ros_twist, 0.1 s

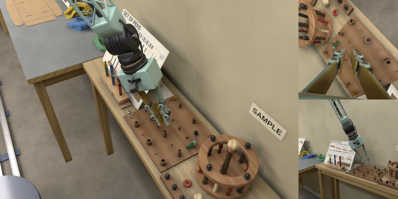R 820 -348 107, 26 -36 -90, -56 70 -45, 21. Camera 453 -894 869, 35 61 -71, 87 -49 0

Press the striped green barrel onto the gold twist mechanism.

twist: {linear: {x: 0.047, y: -0.084, z: -0.030}, angular: {x: 0.24, y: 0.11, z: -0.30}}
gripper: {position: 0.021}
